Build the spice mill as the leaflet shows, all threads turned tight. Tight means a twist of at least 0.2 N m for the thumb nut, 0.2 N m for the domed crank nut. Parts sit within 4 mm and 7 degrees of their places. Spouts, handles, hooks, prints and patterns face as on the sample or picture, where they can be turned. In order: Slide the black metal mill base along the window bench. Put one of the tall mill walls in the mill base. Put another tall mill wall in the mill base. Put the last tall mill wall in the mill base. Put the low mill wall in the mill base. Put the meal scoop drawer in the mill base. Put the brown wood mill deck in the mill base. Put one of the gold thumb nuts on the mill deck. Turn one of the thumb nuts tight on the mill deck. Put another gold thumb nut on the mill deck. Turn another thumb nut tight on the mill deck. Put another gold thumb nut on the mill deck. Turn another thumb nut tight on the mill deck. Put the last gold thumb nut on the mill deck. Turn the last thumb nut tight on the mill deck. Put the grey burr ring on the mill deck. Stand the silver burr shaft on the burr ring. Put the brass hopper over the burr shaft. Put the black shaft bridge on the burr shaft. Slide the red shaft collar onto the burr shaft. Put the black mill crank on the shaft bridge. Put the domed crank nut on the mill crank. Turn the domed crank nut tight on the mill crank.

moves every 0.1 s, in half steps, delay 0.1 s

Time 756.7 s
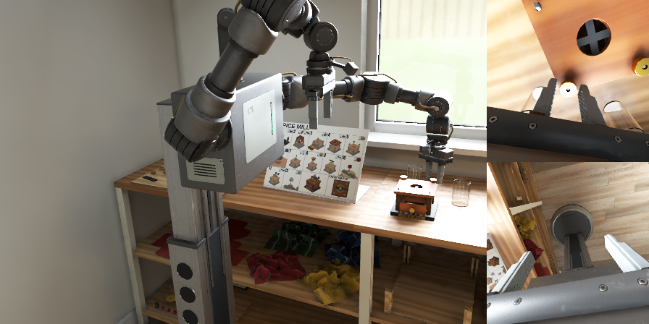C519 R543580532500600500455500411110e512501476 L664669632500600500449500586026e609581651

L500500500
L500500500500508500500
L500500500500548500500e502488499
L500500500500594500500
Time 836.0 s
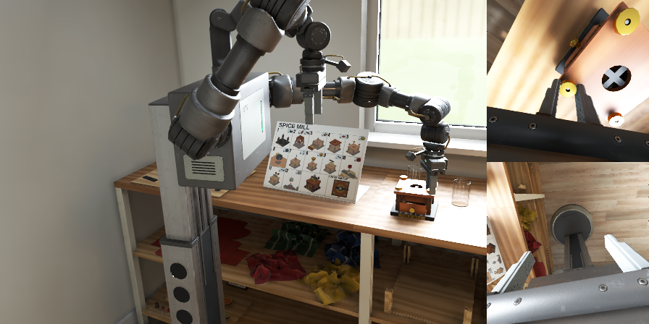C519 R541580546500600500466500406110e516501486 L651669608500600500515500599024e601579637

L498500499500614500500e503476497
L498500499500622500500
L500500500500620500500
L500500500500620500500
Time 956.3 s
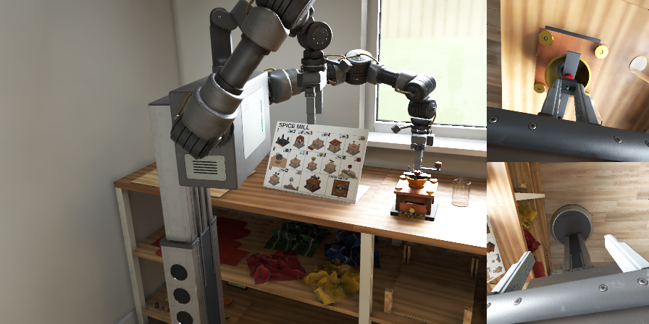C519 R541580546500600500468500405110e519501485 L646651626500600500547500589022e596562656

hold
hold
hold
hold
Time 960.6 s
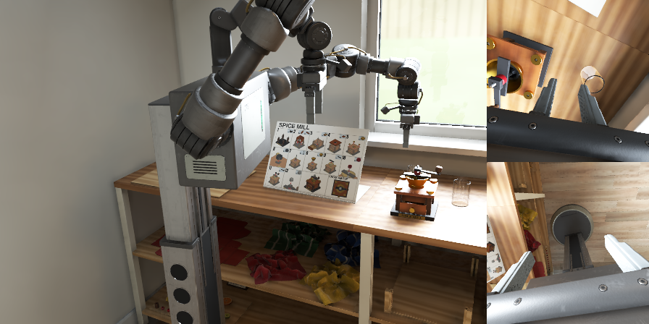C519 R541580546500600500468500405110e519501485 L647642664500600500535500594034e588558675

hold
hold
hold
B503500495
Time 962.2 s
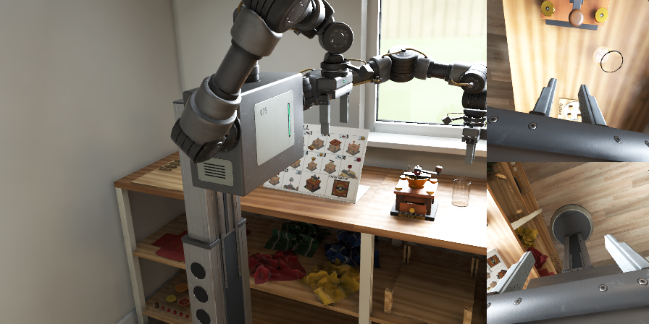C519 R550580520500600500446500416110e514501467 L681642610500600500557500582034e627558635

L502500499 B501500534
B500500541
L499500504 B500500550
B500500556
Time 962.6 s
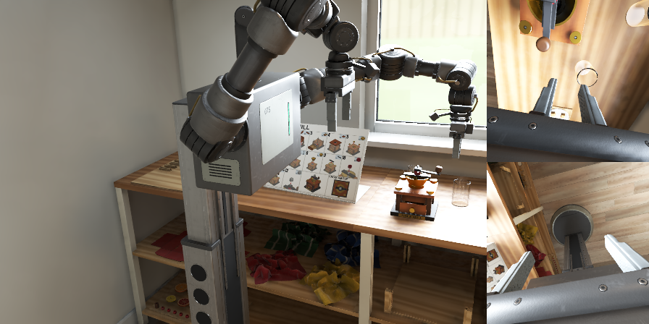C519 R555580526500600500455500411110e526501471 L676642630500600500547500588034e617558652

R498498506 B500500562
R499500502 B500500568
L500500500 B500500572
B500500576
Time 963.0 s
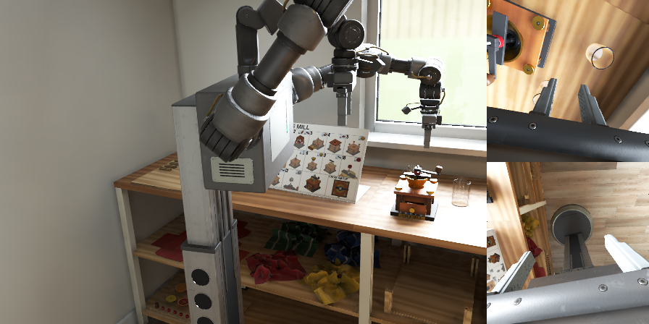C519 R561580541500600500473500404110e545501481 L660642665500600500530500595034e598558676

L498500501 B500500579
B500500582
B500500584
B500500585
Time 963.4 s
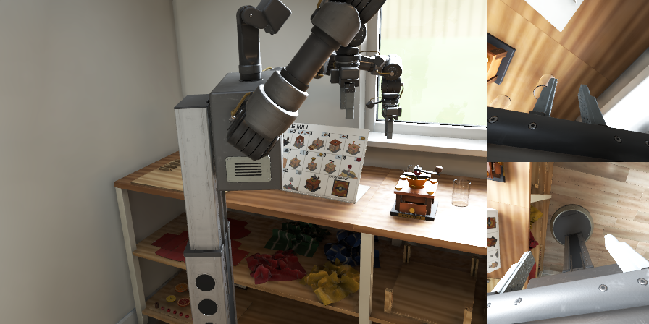C519 R565580559500600500497500400110e563501497 L632642704500600500506500600034e568558700

R500500500 B500500584
B500500583
B500500579
B500500578
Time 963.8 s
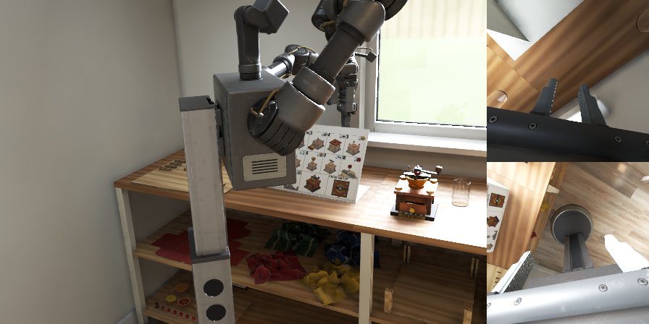C519 R565580579500600500521500402110e578501518 L594642735500600500482500598034e534558716

B500500575
B500500569
B500500562
B500500557
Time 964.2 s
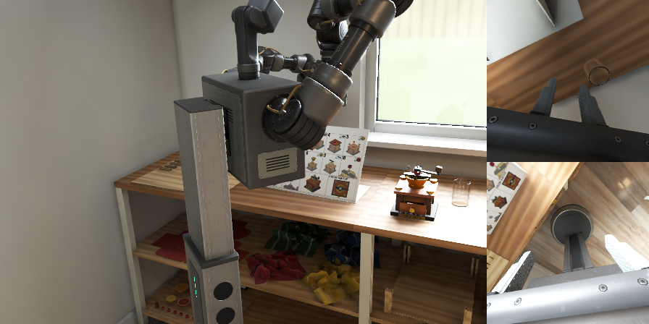C519 R560580596500600500542500409110e586501539 L555642754500600500461500592034e501558722

L503498497 B500500550
B500500543
R501500496 B500500536
B500500528
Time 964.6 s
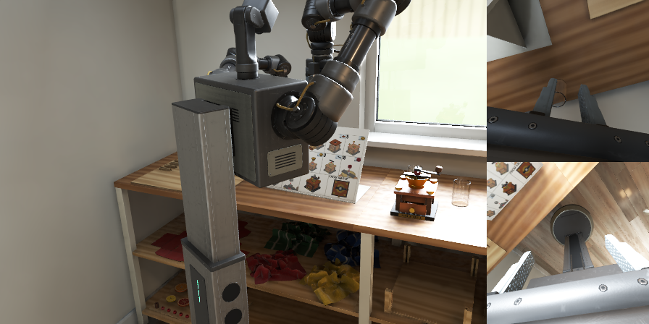C519 R555580606500600500554500416110e589501552 L527642762500600500448500585034e481558723

L502498499 B500500519
B500500510
L505498497
R503500497
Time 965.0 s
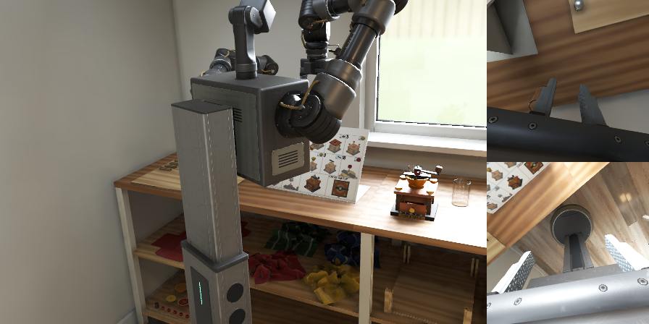C519 R553580609500600500559500419110e590501556 L517642764500600500444500583034e475558722

L502500499
hold
hold
L480520490500498500503
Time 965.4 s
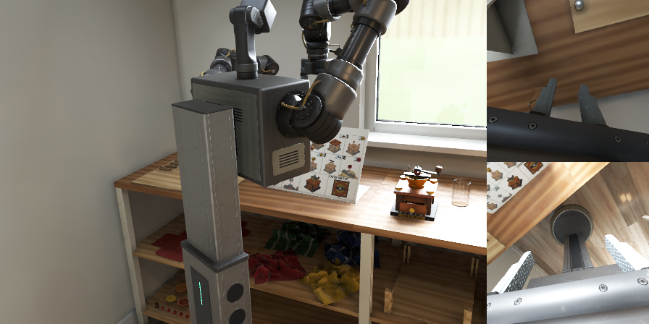C519 R554580609500600500558500419110e590501556 L518642764500600500444500583034e475558722

L461540478500496500500
L439564465500492500500
L429576458501492498500
L422586452500490500500
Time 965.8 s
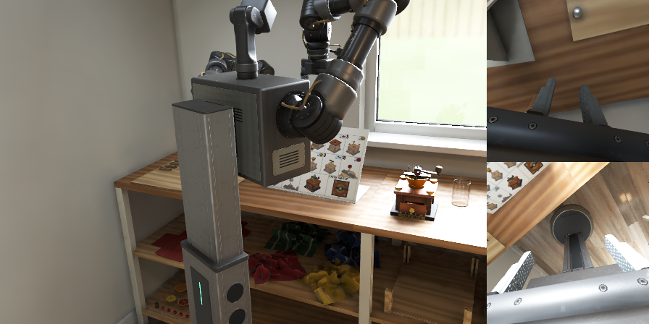C519 R554580609500600500558500419110e590501556 L510651759500600500441500581037e462564724

L423586448500490500500
L428584448498490499500e421536493
L436578448498492499500
L448564456500492500500
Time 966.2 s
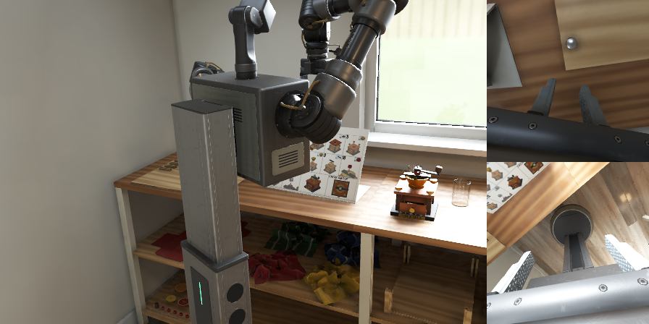C519 R553580609500600500558500419110e590501556 L495667750500600500436500577037e446572723

Re501500498 L463548468e460530493
L480524484
hold
hold
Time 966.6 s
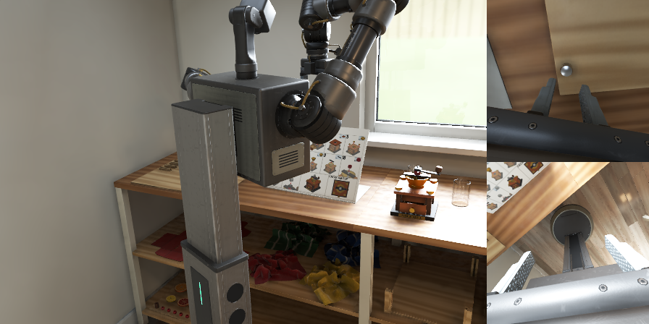C519 R553580609500600500558500419110e590501555 L489676744500600500434500575037e441576722

hold
L502524494
L500548492
L498562491
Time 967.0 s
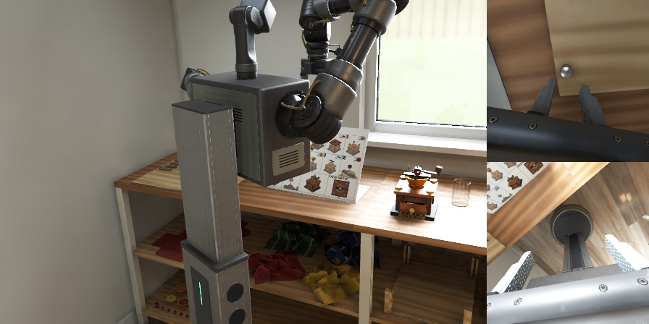C519 R554580609500600500558500419110e590501555 L489678744500600500434500575037e442577723

L499560496
L501550498
L500536500
L500518500
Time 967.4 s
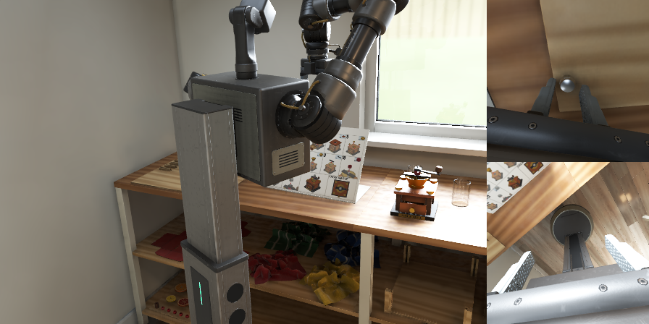C519 R554580609500600500558500419110e590501555 L489690743500600500434500575037e445582723

L501508498
hold
hold
hold
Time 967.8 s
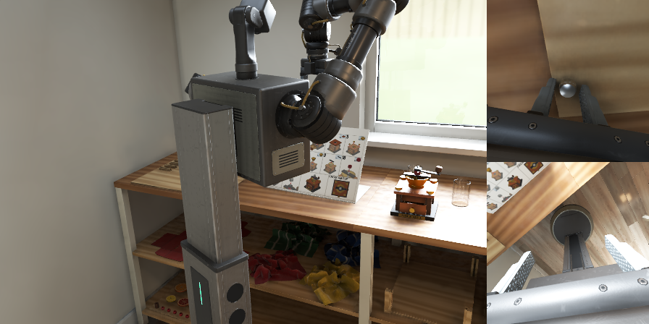C519 R553580609500600500558500419110e590501556 L489691743500600500434500575037e446582723

L500498500500498500463
hold
hold
hold
hold
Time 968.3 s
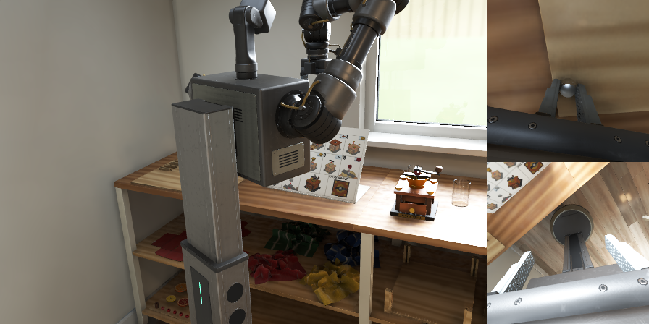C519 R554580609500600500558500419110e590501556 L489691743500600500433500574025e446582723

hold
L500466500
L507430506
L530404525
L553398547e540456507
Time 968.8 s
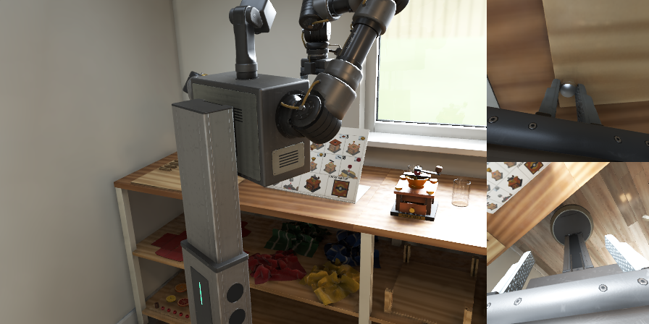C519 R553580609500600500558500419110e590501556 L491680745500600500433500574025e444578723

L576400562500498500500e571452513
L589404568
L593410565
L589416558500498500500
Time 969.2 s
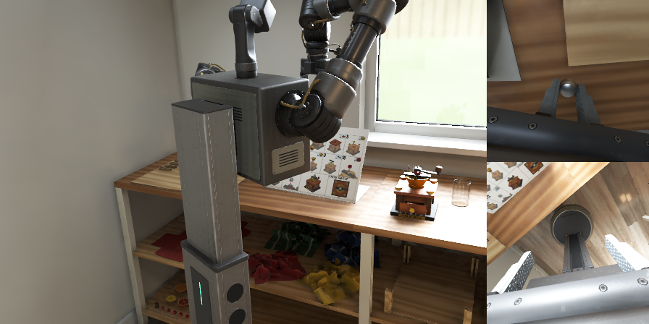C519 R554580609500600500558500419110e590501556 L507661757500600500433501574025e460570725

L574430547
L553448532
L528472517
L511490505
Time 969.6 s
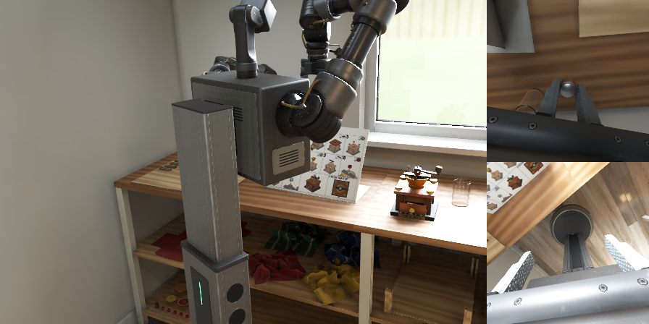C519 R554580609500600500558500419110e590501556 L518651764500600500432501573025e475565723

hold
hold
hold
hold
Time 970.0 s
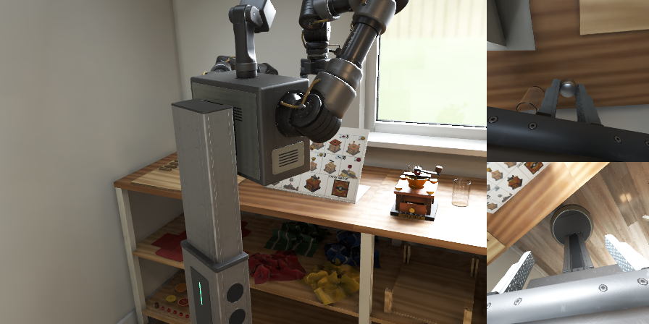C519 R553580609500600500558500419110e590501556 L518651764500600500432501573025e475566723

hold
L500498500 B500500493
B500500479
L502498499 B500500463
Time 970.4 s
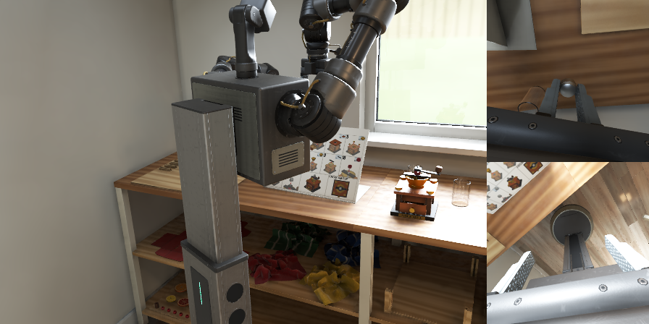C519 R554580608500600500556500417110e590501553 L523651763501600500434501575025e479565724

L507498496 B500500450
R506500493 B500500440
B500500432
L502498499 B500500428
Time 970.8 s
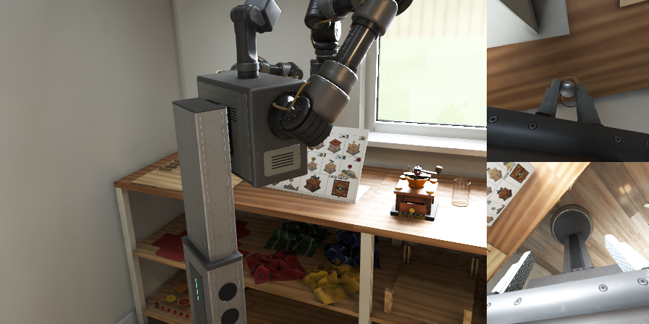C519 R562580593500600500539500408110e586501536 L562651752500600500450500586025e506566723

B500500425
B500500427
B500500433
B500500441
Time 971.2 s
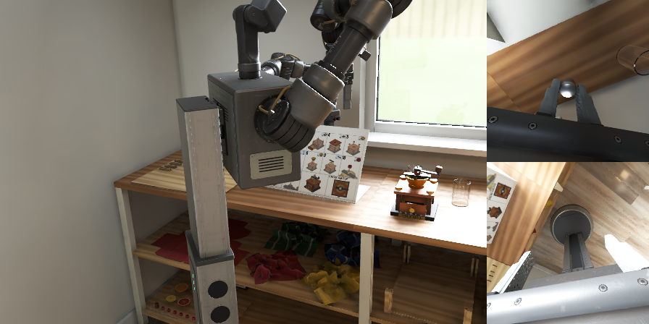C519 R565580577500600500519500402110e577501515 L599651732500600500469500595025e539566714

B500500451
L496498501 B500500465
L494500505 B500500479
L494500505
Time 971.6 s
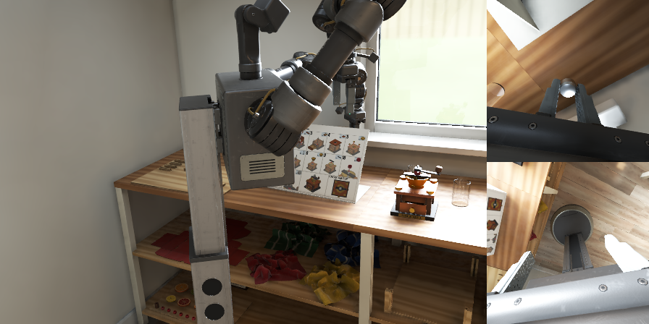C519 R566580569500600500510500401110e570501505 L613650721500600500478500597025e556565708

R499500504 L494500505
R499500504
hold
hold
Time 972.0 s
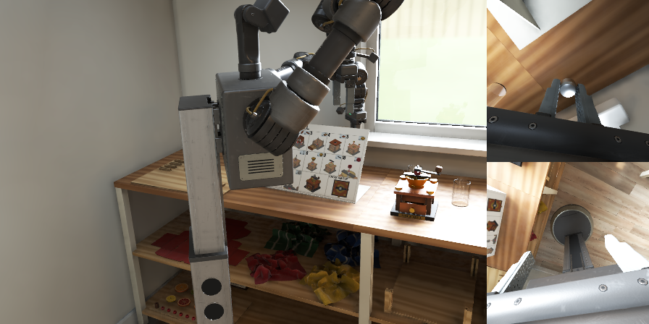C519 R566580570500600500510500401110e571501506 L612651722500600499478501597025e555565708

hold
R520514487503506503460 L519496477
R545530476508512509460 L539494451500498500500
R569550464513520514460 L560492422e553486453
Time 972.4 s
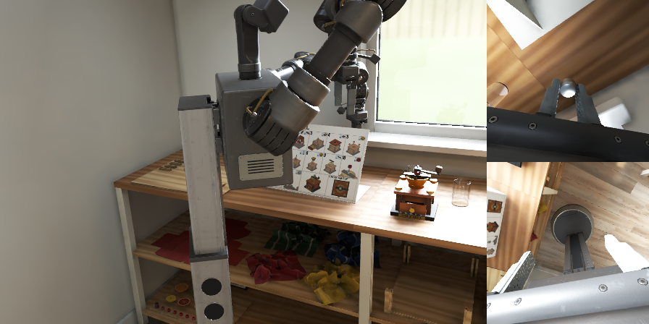C519 R569582568498600502506502400110e574504502 L615650718500600499477501597025e558565706

R583564458513526519500 L573488401e561484443
R585576465513530520500 L576486389500498500500e565490434
R580582478510534522460 L571486387e562494431
R570590497508540521460 L563488385500496500500e559488426
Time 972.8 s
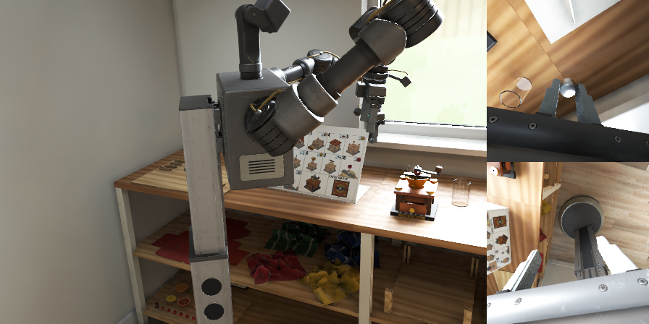C519 R585596561485598513486510402073e587519490 L629648697500600500476500597025e570563693

R563594512510544524467 L557488383e557486421
R559596526514546523500 L552488380500498500500e550490423
R558598536520548523500 L549488377498498499500e546494422
R557590548527550522500 L544486373
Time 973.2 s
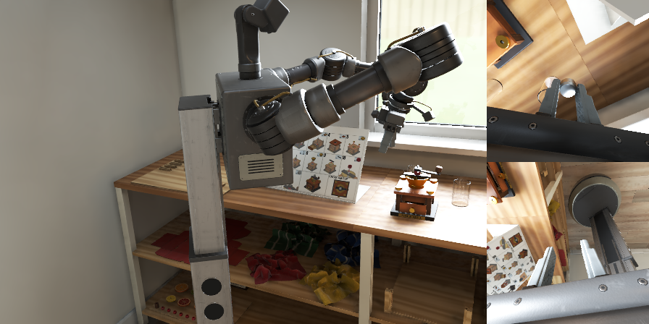C519 R597615566475593527455514412040e597539486 L640646674500600500474500597025e580561678

R554584558531552522500 L537488373500498500500e540490412
R554574566536552521500 L530488369500496500500e534488412
R556566566540550520500 L526486370
R559556563544546519500 L521486373
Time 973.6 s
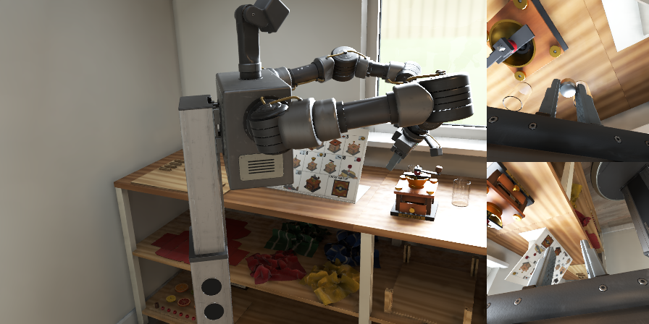C519 R608631577476580555426522436040e602563481 L646644649500600500472500596025e587560661

R562550564546546520500 L517488380500498500500
R569542564546544520500 L507492404500498500500
R576538562546544522500 L503494432
R582534562546544522500 L501496467
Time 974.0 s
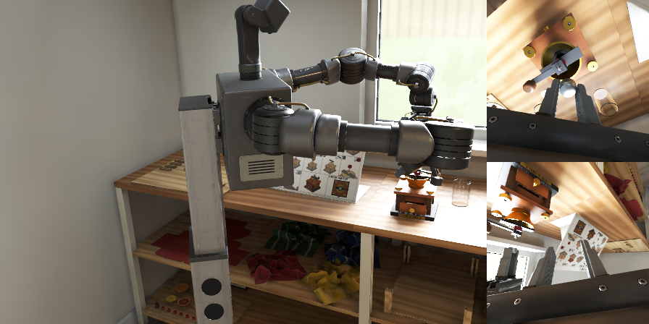C519 R622641588487557581408524468040e601588477 L648642629500600500471500596025e590560647

R588530561543544523500 L499498489
R600526557543544523500
R609522553543542525500
R608518544537538523500 L500500500
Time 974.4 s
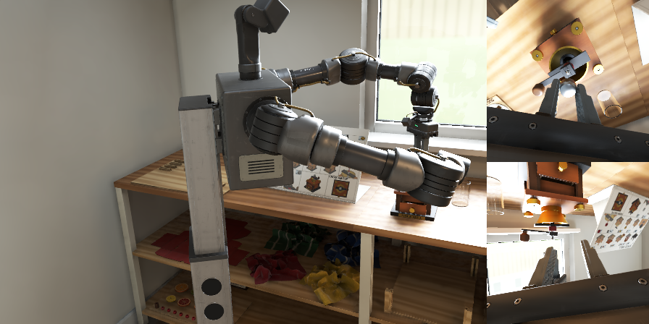C519 R641647598505531595401513501040e597608484 L648641627500600499471501596025e590560646

R600514536532534520500
R582508526523526515500
R559502519516518511500
R534496512509512505500
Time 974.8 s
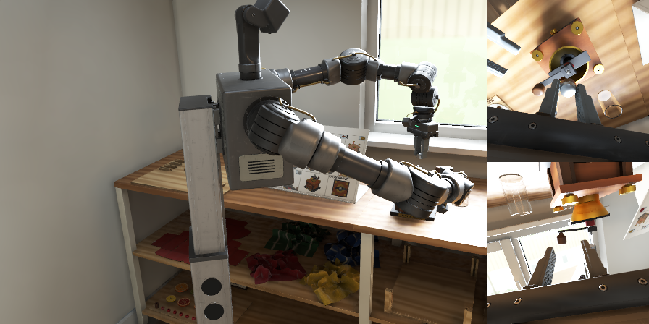C519 R657650603519517597402499520040e595617497 L648642627500600499471501596025e590560646

R513496506504506501500
hold
hold
hold
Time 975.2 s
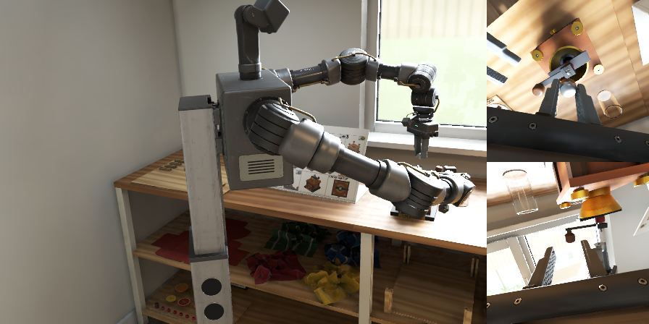C519 R659650604522516596403499522040e595618498 L648642627500600500471501596025e590560645

hold
hold
R499496502
hold
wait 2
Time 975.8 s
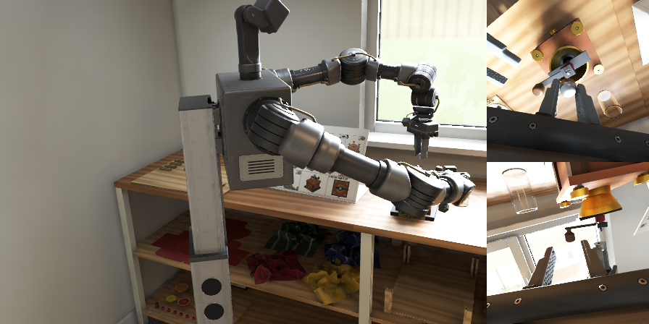C519 R659650604522516596403499522040e595618498 L648642627500600499471501596025e590560646

R504504516504500507500
R507508531509498513500
R508512542510498515500
R510510545507500512500
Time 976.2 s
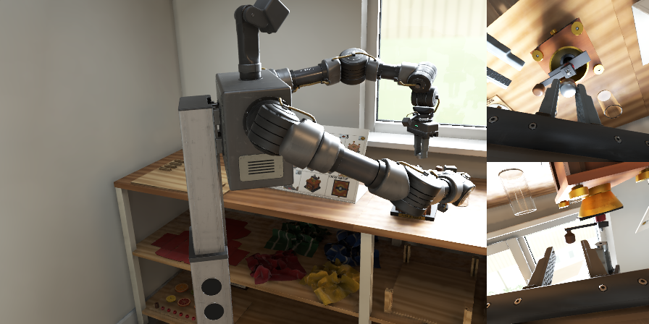C519 R660651608520513597403492521040e595619506 L648641627500600500471500596025e590560646

R509508548504500507500
R511506549
R508506542
R506502531
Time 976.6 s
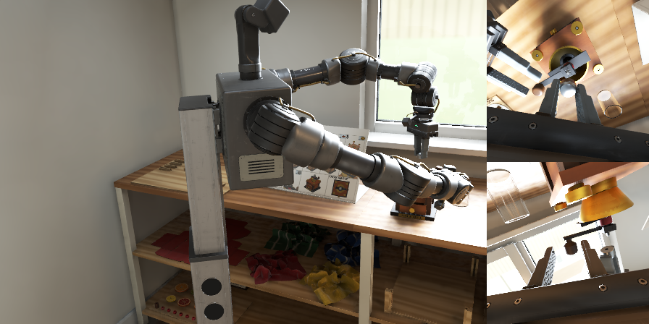C519 R662653617519512597403487521040e594617522 L648642627500600500471501596025e590560646

R503500518
R502500509
R501500502
R499500502
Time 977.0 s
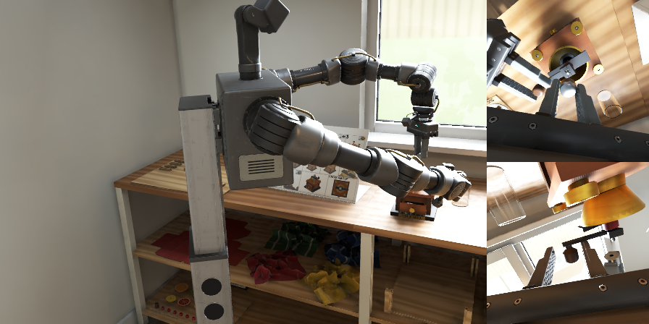C519 R663653620520512597403487521040e593616526 L648642627500600499471501596025e590560646

hold
hold
hold
hold
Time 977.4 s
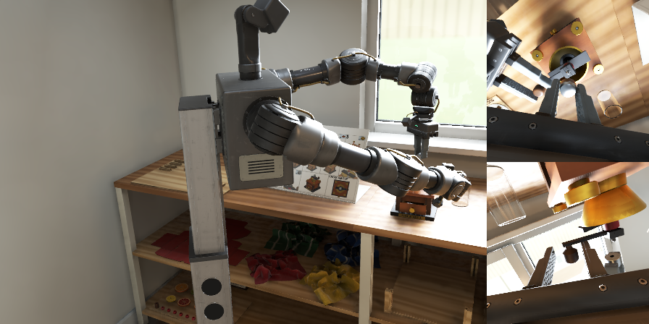C519 R663653621520512597403487521040e593616527 L648642627500600499471501596025e590560646

hold
R499502498
hold
hold
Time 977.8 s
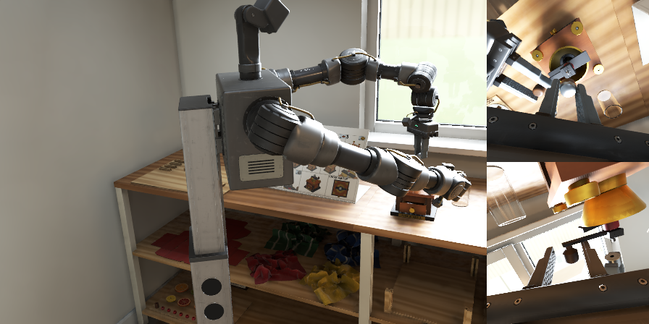C519 R663653620520512597403487521040e593617526 L648642627500600499471501596025e590560646

hold
R500498500500500500460
hold
hold
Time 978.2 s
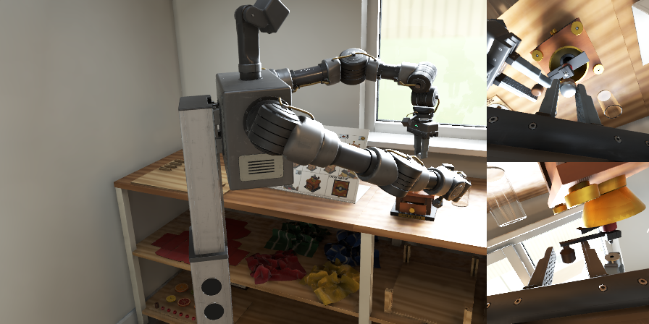C519 R663653620520512597403487521025e593616526 L648642627500600499471501596025e590560646

hold
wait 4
R498498501499500498500
R495496503496498493500
R495494503495498490500
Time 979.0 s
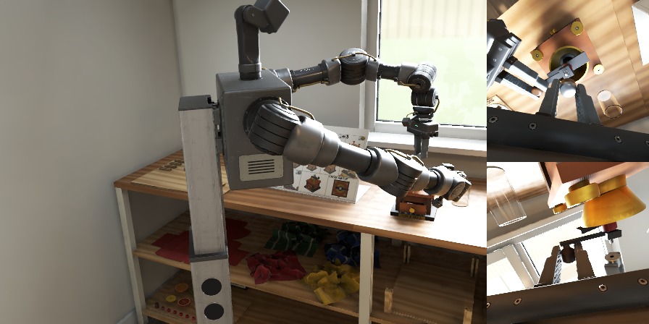C519 R663653621520512597403489521020e593616525 L648642627500600499471501596025e590560646

R495492503495498490500
R495492503495498490500
R495492503496498491500
hold
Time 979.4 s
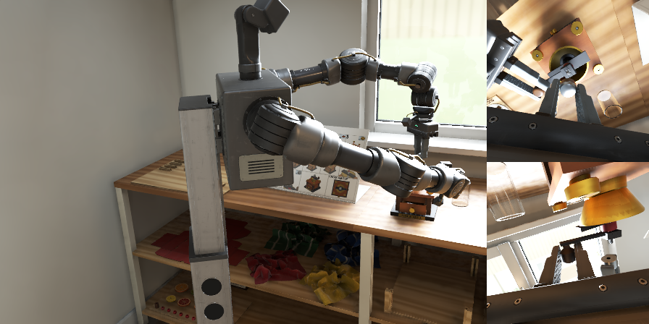C519 R662652621519515597402496520020e594615523 L648642627500600499471501596025e590560646

R498498499499498498500
hold
R500498500
hold
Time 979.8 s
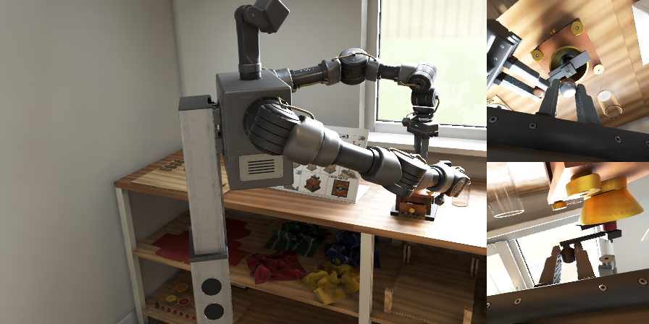C519 R661651621519515597402498519020e595615523 L648642627500600499471501596025e590560646

L496502499500494500500
L493506496500482500500
L489512495502476501500
L488516497502476501500
